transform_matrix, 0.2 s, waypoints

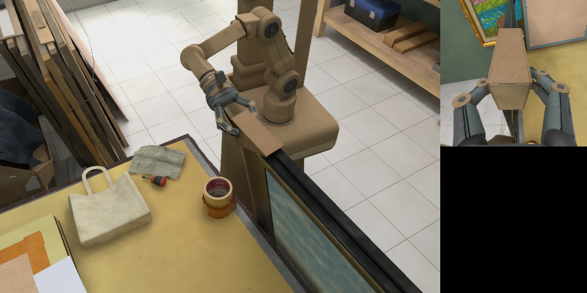R 320 -252 455, 93 19 -31, 16 -98 -13, 40, tips 0 -32 122, 10 23 123, -10 22 123. Camera 892 -524 1066, -64 24 -73, 37 93 -2
matrix: 0.329 0.156 0.931 0.320 -0.068 -0.980 0.188 -0.252 0.942 -0.126 -0.311 0.455; gripper: 0.040; thumb: 0.000 -0.032 0.122; index: 0.010 0.023 0.123; middle: -0.010 0.022 0.123

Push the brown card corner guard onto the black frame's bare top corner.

matrix: 0.329 0.155 0.931 0.321 -0.068 -0.980 0.188 -0.251 0.942 -0.125 -0.312 0.453; gripper: 0.025; thumb: 0.000 -0.018 0.119; index: 0.010 0.011 0.120; middle: -0.010 0.012 0.121
